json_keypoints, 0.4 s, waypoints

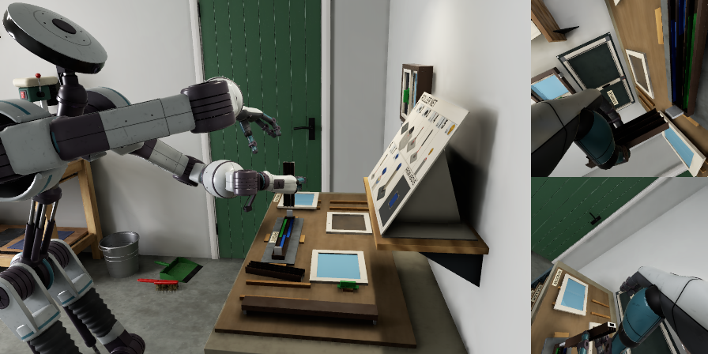R 539 498 347, 48 4 -88, 41 88 26, 119, tips 21 -14 152, 30 130 154, 6 130 155. L 629 487 185, 4 98 -18, -100 5 3, 37, tips 22 -28 153, 29 -86 155, 6 -86 154. Base. Camera 805 -997 653, -17 94 -28, 99 17 -4
{"right": {"points": [482.3, 493.1, 452.0, 511.1, 436.8, 328.6, 567.8, 558.5, 364.6], "thumb": [21.3, -13.6, 151.9], "index": [29.9, 129.6, 153.6], "middle": [5.8, 130.3, 154.5]}, "left": {"points": [623.7, 369.3, 205.8, 600.2, 488.7, 185.5, 657.3, 485.9, 183.9], "thumb": [21.5, -28.1, 153.1], "index": [29.2, -85.5, 154.6], "middle": [6.4, -85.8, 154.4]}, "base": [0.0, 0.0, 0.000]}

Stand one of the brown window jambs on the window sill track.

{"right": {"points": [482.2, 493.2, 452.1, 511.1, 436.9, 328.6, 567.8, 558.6, 364.7], "thumb": [21.3, -13.5, 151.9], "index": [30.0, 129.5, 153.6], "middle": [5.7, 130.2, 154.5]}, "left": {"points": [622.5, 365.9, 194.8, 606.8, 485.5, 177.2, 649.1, 483.5, 176.6], "thumb": [23.5, -52.0, 147.1], "index": [28.9, -70.5, 150.6], "middle": [6.6, -78.6, 152.3]}, "base": [0.0, -0.1, 0.000]}
